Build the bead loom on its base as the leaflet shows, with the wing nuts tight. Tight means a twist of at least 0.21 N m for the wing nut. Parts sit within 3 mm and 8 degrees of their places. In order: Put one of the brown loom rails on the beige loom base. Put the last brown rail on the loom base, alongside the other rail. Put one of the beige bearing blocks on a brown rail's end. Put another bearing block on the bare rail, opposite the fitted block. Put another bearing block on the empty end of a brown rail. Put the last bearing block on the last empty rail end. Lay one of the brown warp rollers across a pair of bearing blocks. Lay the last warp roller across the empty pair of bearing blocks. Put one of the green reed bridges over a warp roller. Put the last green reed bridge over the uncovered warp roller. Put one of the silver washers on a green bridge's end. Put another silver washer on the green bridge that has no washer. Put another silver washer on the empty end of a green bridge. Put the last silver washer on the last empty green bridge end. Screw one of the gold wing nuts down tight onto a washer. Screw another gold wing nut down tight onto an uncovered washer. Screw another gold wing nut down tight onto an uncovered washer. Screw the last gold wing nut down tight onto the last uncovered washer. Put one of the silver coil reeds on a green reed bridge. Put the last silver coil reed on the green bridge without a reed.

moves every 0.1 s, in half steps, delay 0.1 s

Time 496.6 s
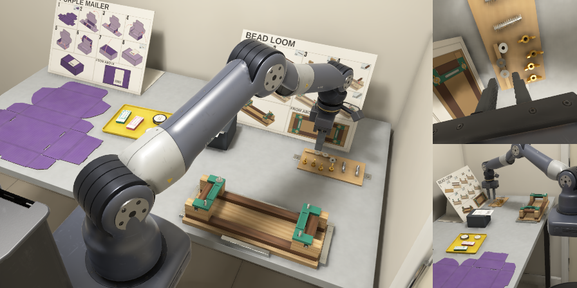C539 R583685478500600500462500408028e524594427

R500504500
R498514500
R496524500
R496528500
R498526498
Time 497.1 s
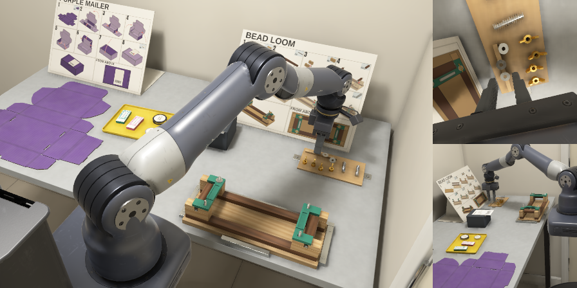C539 R583690478500600500462500408028e524595427

R500520498
R500512498
hold
R498498498500500500472
hold
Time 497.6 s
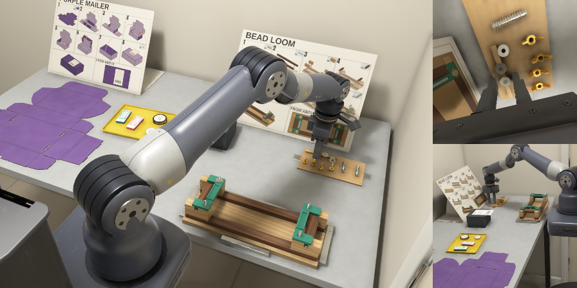C539 R583694478500600500462500408028e525598428

hold
hold
R500492498500498500500
R500468498500494500500
R497442492500486500500
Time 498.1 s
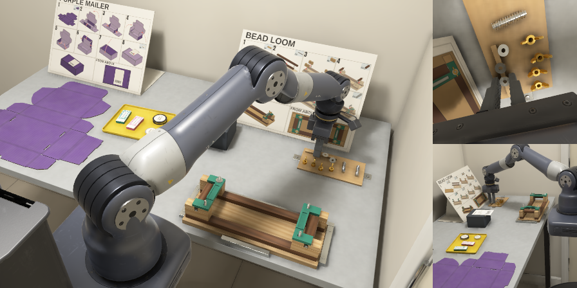C539 R583692478500600500463500407017e525598428

R492416477500470500500
R484408453500454500500
R475414424500438500500
R467432399500428502500
R463454381500422502500
